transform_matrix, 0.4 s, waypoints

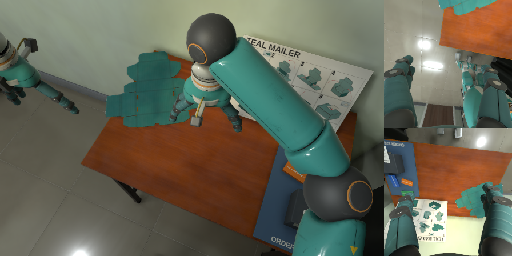R 505 -19 1141, 0 0 -100, 0 100 0, 126, tips 0 -75 146, 12 74 147, -12 74 147. L 460 365 1135, 0 -1 -100, 0 -100 1, 126, tips 0 75 145, 12 -74 147, -12 -74 147. Base. Camera 224 -67 1644, 45 13 -89, 25 -97 -1
right matrix: -1.000 0.000 0.001 0.505 0.000 1.000 0.003 -0.019 -0.001 0.003 -1.000 1.141; gripper: 0.126; thumb: 0.000 -0.075 0.146; index: 0.012 0.074 0.147; middle: -0.012 0.074 0.147
left matrix: 1.000 0.000 0.002 0.460 0.000 -1.000 -0.006 0.365 0.002 0.006 -1.000 1.135; gripper: 0.126; thumb: 0.000 0.075 0.145; index: 0.012 -0.074 0.147; middle: -0.012 -0.074 0.147
base: 0.000 0.000 0.000

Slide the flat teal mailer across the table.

right matrix: -1.000 0.000 0.000 0.506 0.000 1.000 0.001 -0.018 0.000 0.001 -1.000 1.141
left matrix: 1.000 0.000 0.001 0.461 0.000 -1.000 -0.007 0.366 0.001 0.007 -1.000 1.135
base: 0.060 0.053 -0.026
